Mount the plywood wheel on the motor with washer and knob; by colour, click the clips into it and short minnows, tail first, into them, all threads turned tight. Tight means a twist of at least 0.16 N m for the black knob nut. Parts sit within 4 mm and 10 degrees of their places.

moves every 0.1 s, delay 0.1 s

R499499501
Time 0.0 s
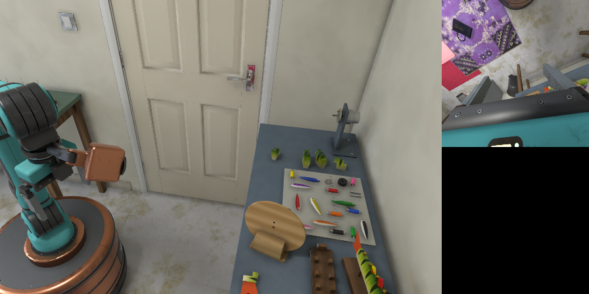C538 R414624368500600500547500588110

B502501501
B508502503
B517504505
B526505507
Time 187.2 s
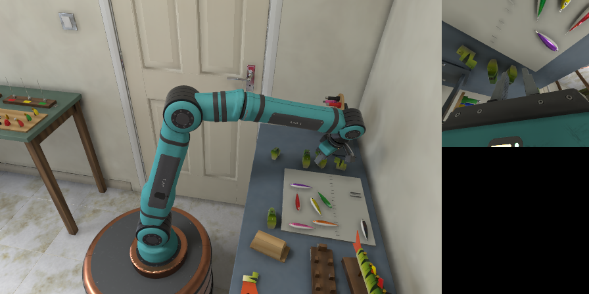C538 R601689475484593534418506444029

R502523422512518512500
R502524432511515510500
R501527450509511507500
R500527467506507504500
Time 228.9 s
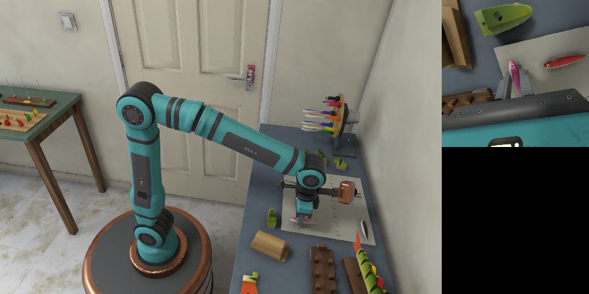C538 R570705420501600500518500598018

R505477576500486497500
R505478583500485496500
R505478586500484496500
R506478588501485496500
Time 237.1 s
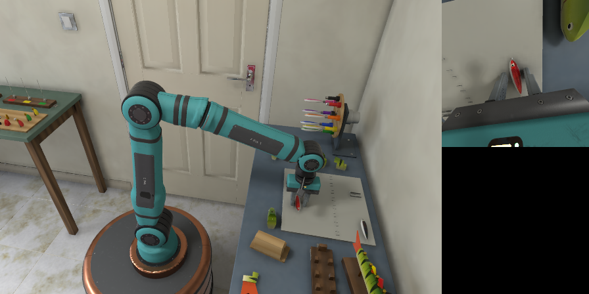C538 R575711441500600500401500514035

hold
hold
hold
R499499500500500500466
hold
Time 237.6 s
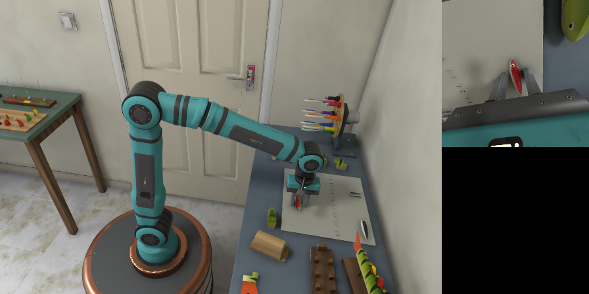C538 R575711441500600500401500514035

hold
hold
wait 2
R499491501
R500483503500501500500
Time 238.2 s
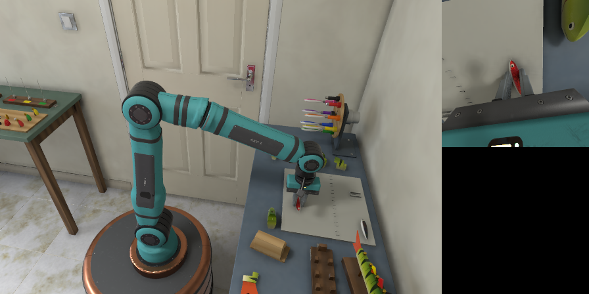C538 R575711441500600500401500514018

R501471511500505500500
R503462521500510499500
R507455538500517498500
R509453553500524498500
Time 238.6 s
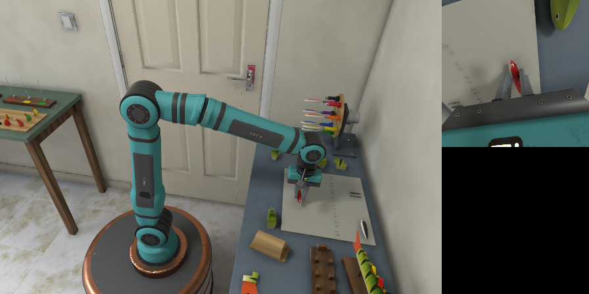C538 R576702445500600500402500521018

R511451564501529498500
R513449569501532498500
R513448572502534497500
R514448575502535497500
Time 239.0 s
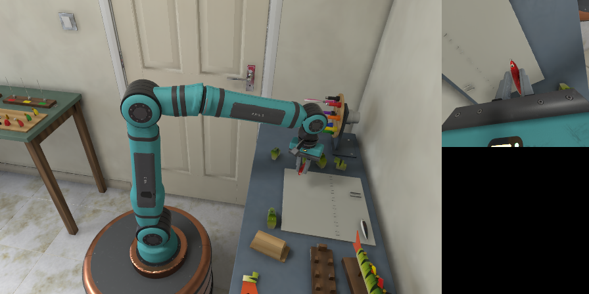C538 R580686466502600499414502552018

R514450578503537498500
R514453582503540499500
R515460585502542501500
R515466587502543502500
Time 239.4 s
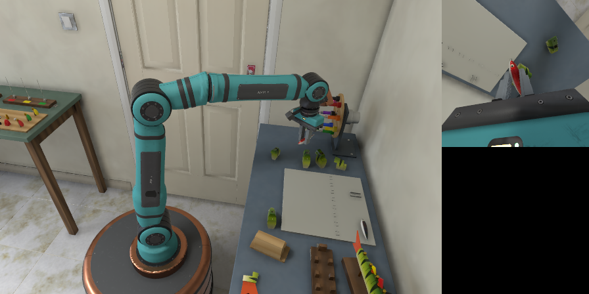C538 R585670492504600500444502583018

R515471586501543502500
R515473584501543502500
R516476576501540501500
R518480565501535501500
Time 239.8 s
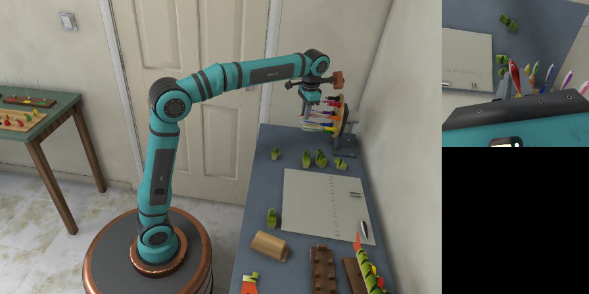C538 R590661520501600500490500600018

R520485545501525501500
R519490527500516500500
R514494511500508500500
hold
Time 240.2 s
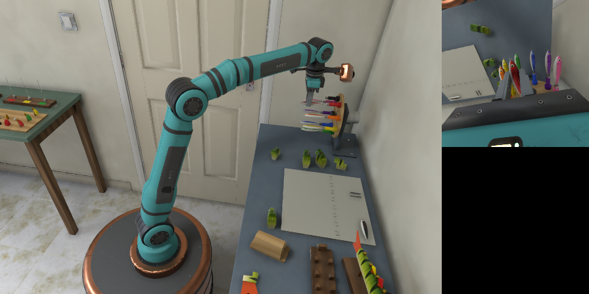C538 R597656535501600500518500598018

hold
hold
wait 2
R501499499
R503498499499501500500
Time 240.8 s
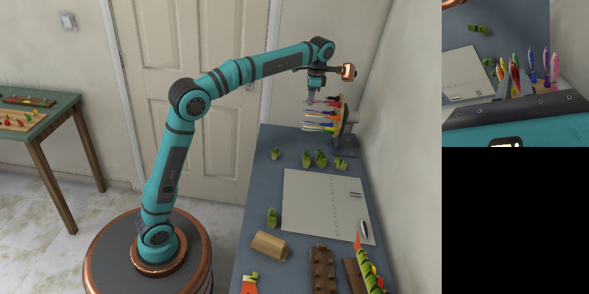C538 R598656535501600500520500598018

R505498498
R506498498
R506499498
R506499498
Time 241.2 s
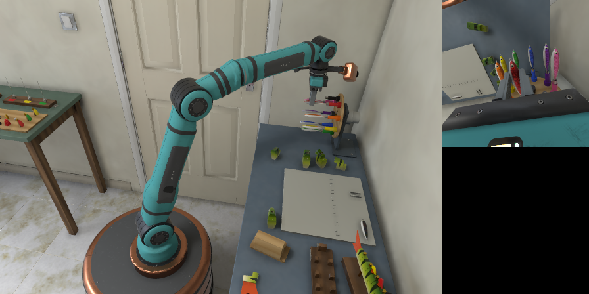C538 R600656535500600499521501598018

R506499498
R506498497
R505498498
hold
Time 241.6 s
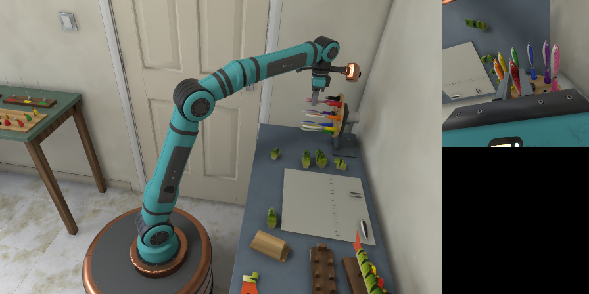C538 R602656535500600499521501598018

R501500499
R498500499
R496500500
hold
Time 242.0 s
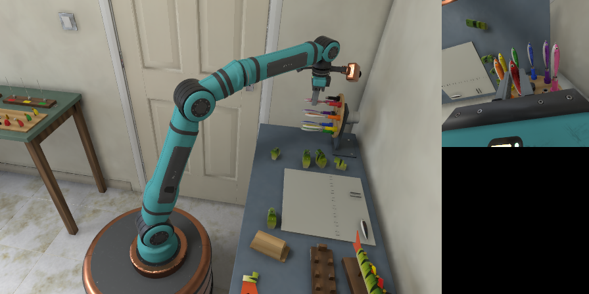C538 R602656535500600499521501598018

hold
hold
R498499499500500500512
R499499500
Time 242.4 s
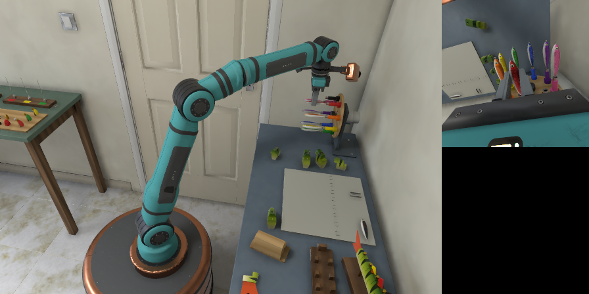C538 R602656535501600499521501598018

hold
R499497500
R495491499
R492484496500499499500
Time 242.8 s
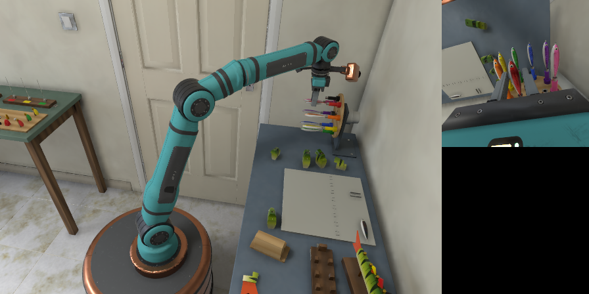C538 R602656535501600498521501598030

R497474478501494497500
R505470456502488495500
R515480432502480495500
R520498418500474496500
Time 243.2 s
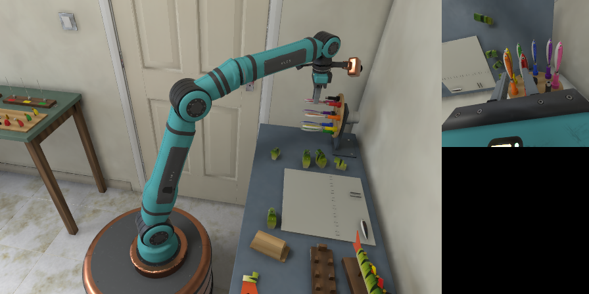C538 R602649527504600500513500599030

R520518414499470498500
R518531416498469499500
R516538418497469500500
R515540418497469500500
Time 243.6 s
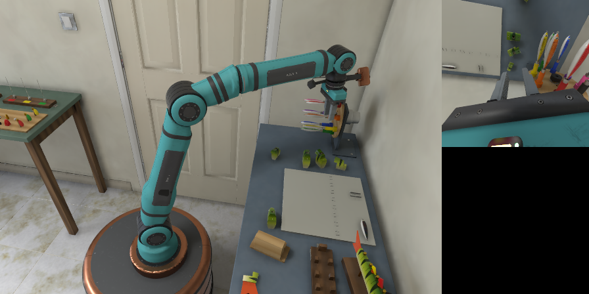C538 R609654499506600501480500598030

R515541418497468501500
R515541418497468501500
R515541419497468500500
R515541419497468500500
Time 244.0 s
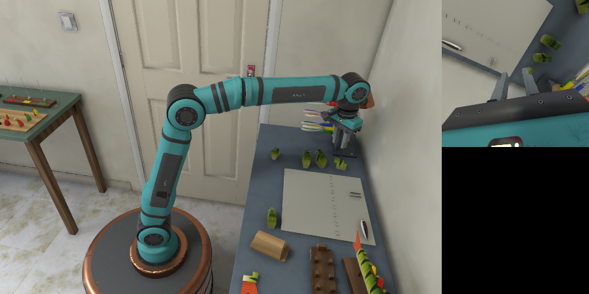C538 R614668473505600500446503584030

R515541419498468500500
R516541419498468500500
R516541419498468499500
R515541420497468499500
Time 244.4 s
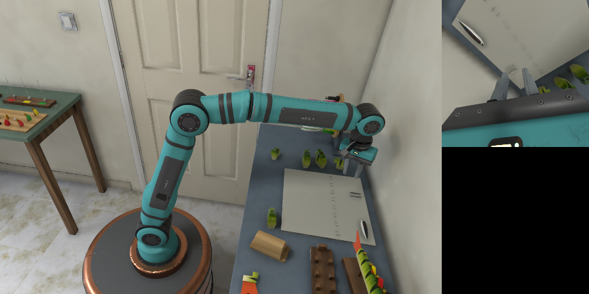C538 R620682446505600500419504559030

R514541425497470499500
R513540433497473499500
R511539449498479499500
R507535466498486500500
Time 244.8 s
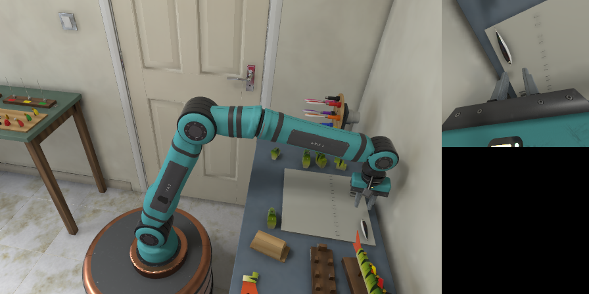C538 R625696422507600500404506529030

R504525483
hold
R500503498
hold
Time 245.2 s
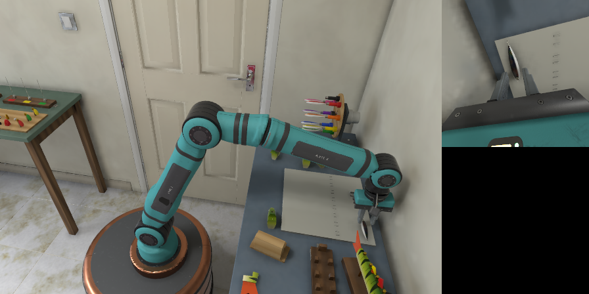C538 R626704416506600499402507520030

R499499500
hold
R499502500500500500504
R500509500
R500515499500499499500
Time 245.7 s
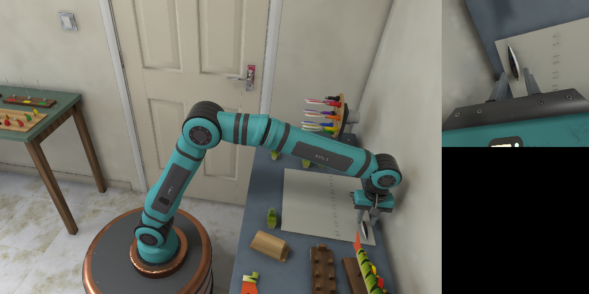C538 R626705415506600499402507520034

R501517499
R500513500
R499508500500500500500
hold
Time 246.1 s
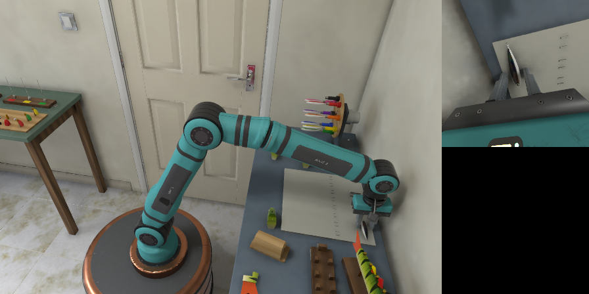C538 R627710415507600499402507519034

hold
hold
R500498500500500500467
hold
hold
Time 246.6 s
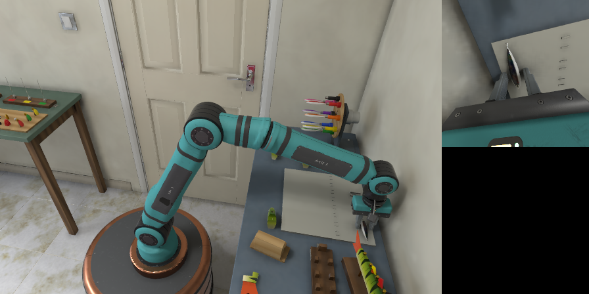C538 R627711415507600499402507519032

hold
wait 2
R498491501
R498483503500499500500
R496472512500497500500
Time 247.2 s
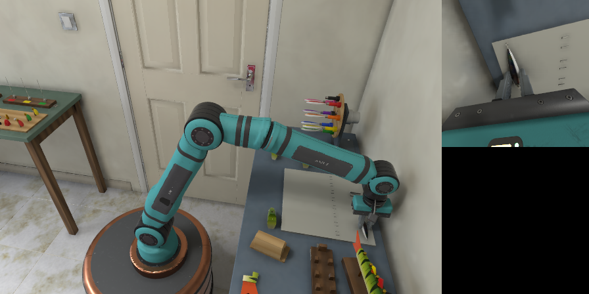C538 R627711415507600499402507519018

R493466523500493500500
R489462541499488500500
R485461556499483500500
R483459569499479500500
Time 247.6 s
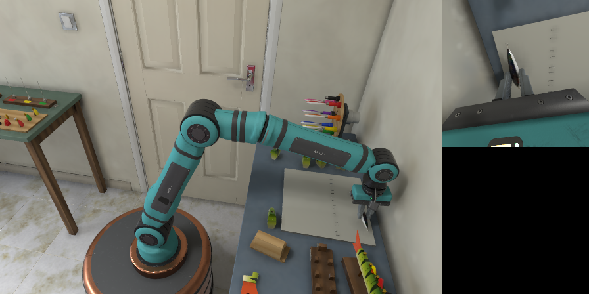C538 R625701422507600499401507513018

R482460575499477500500
R482459577500476500500
R481459578500476500500
R481458578500476500500
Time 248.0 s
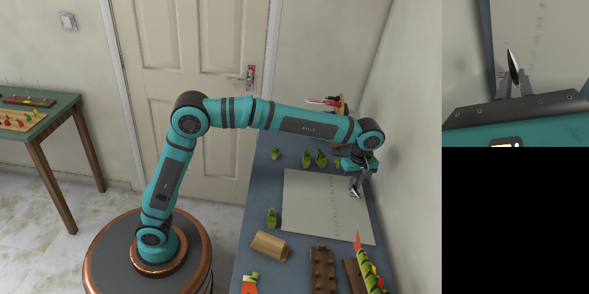C538 R620688445507600499401507488018

R481458578499475499500
R481458578499475499500
R481458578499475499500
R482458577500475498500
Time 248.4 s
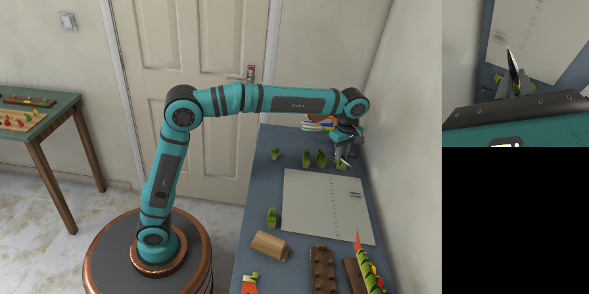C538 R614675471508600500408508461018

R482458577500475498500
R481458577500475498500
R481459578500475498500
R481460578500475497500
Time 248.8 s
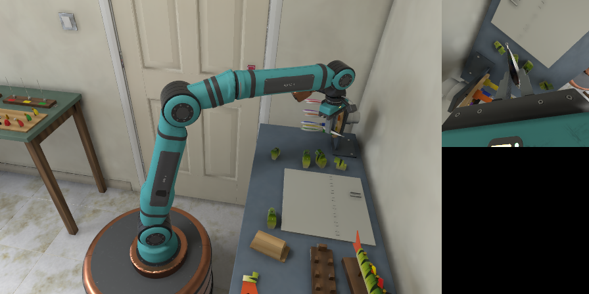C538 R608661497510599501423509436018

R481462579500474498500
R480472581498472500500
R480487583497470503500
R484507578495470506500
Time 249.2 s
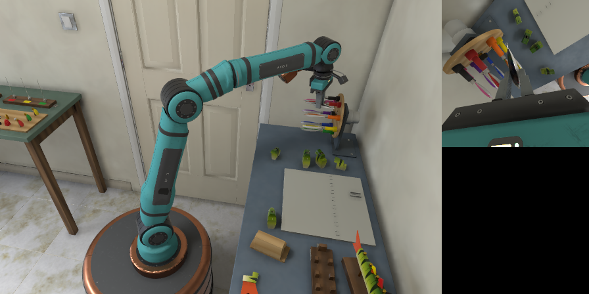C538 R602649523512599503446509417018

R490520568495472508500
R499521547496479508500
R506516527497487506500
R507507511499494503500
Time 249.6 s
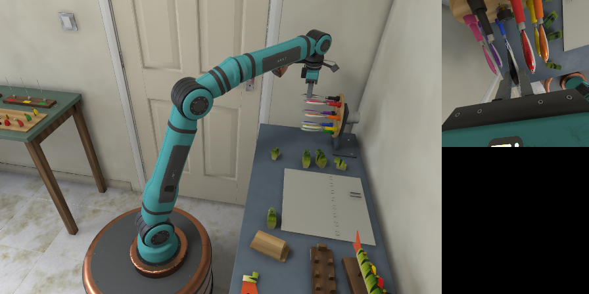C538 R599653546503600500474501403018

hold
R500499501500499500500
hold
hold
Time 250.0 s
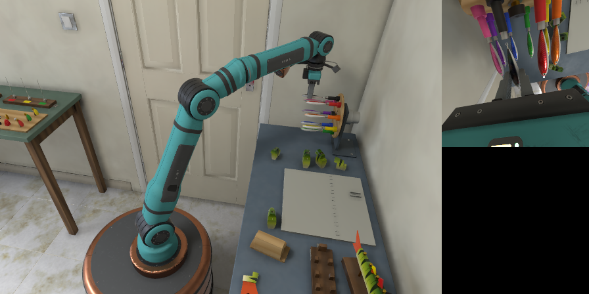C538 R601655549501600499480499402018

hold
R500499499
R503499498499500500500
R505499498
R506499498
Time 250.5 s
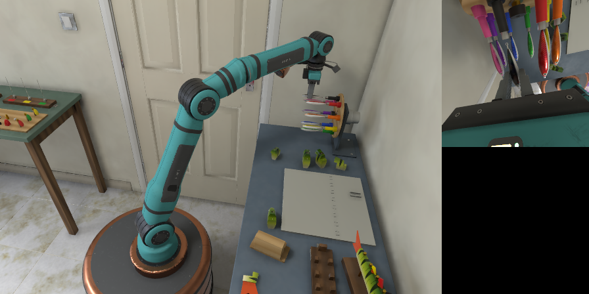C538 R601656549501600499480499402018

R506499498
R506498497
R506498497
R506498497
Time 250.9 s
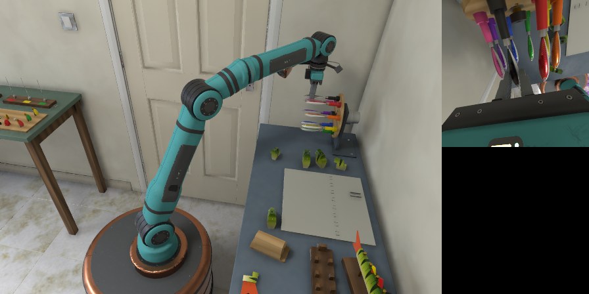C538 R603656549500600498480498402018

R505498497
R503498497501500500500
R502499497502500499500
R499499498
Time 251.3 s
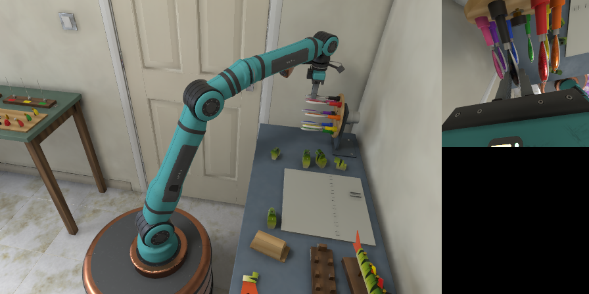C538 R605655548500600498480498402018

R497499499
R496499499
hold
R497499499
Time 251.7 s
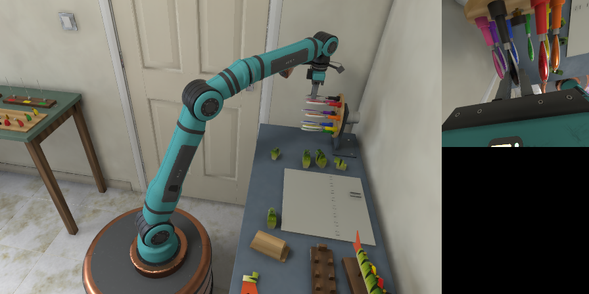C538 R605655548501600500480500402018

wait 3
R497498500
hold
hold
R498498499500500500512
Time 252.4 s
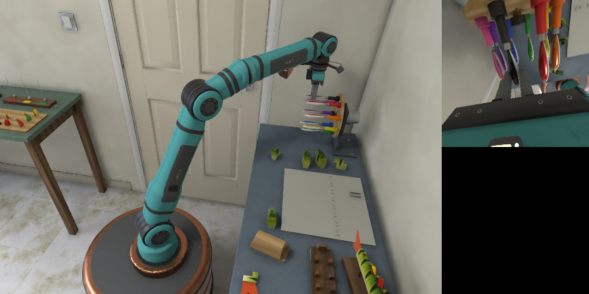C538 R604656548501600500480500402018

R499499499
hold
R500498499
R495491500
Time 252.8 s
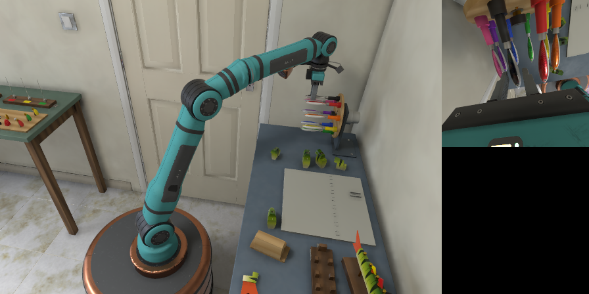C538 R604656548501600500480500402030

R488483501
R481473503
R478468503
R483475503
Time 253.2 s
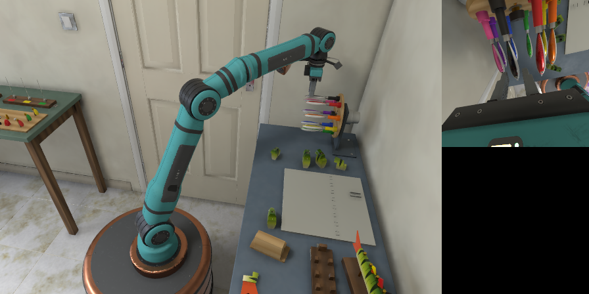C538 R601650549501600500480500402030

R490485501
R495494500
hold
hold
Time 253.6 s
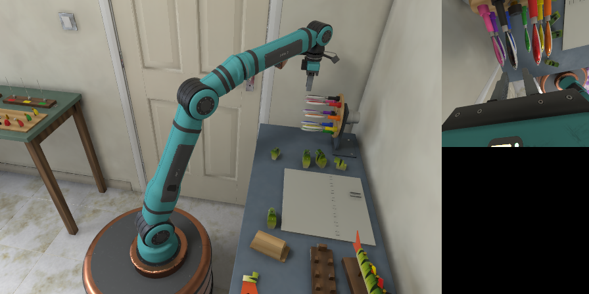C538 R598646550501600500480500402030

hold
hold
R498498499
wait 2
R493490500500500500540
R487481502500500500540
R479469503500500500540
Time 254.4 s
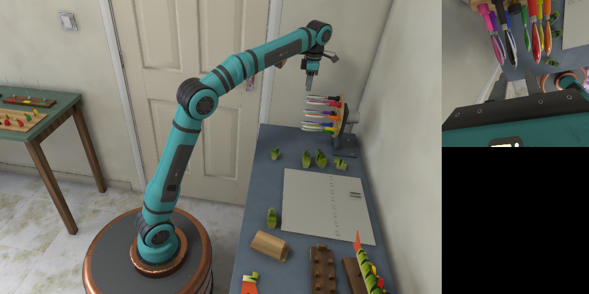C538 R597644550501600500480500402047

R473462504500500500540
R473461504500500500535
R476466504
R484477503
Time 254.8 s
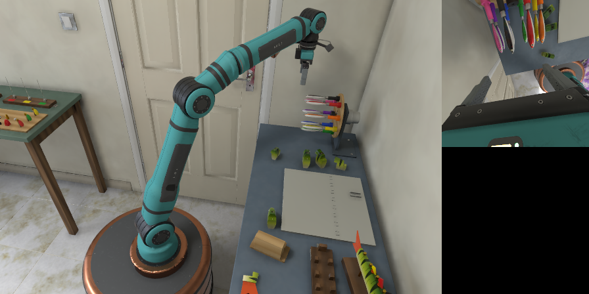C538 R589633551501600499480500402110

hold
hold
hold
R498498499
